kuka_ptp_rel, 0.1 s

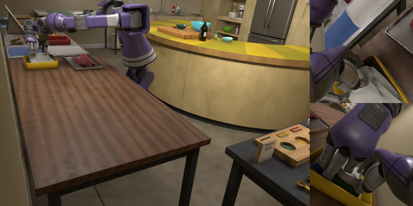R joints 82 32 -42 43 104 -85 -93, 599 -216 950, 12 26 -96, 0 97 26, 26, tips 15 26 124, 24 66 126, 6 68 125, -10 41 65. L joints 104 -20 -94 37 95 -62 -39, 521 -216 950, 13 26 -96, 0 97 26, 26, tips 15 -26 125, 24 -67 125, 6 -68 126, -10 -41 65. Torso joints 470. Base. Camera 786 1631 1409, -50 -76 -41, -85 52 8

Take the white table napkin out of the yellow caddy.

R: PTP_REL {A1 -0.02, A2 -0.02, A3 0.00, A4 0.07, A5 -0.01, A6 0.03, A7 0.07}
R: GRIP(26.8)
L: PTP_REL {A1 0.00, A2 -0.03, A3 -0.01, A4 -0.06, A5 0.02, A6 0.00, A7 -0.04}
L: GRIP(26.8)
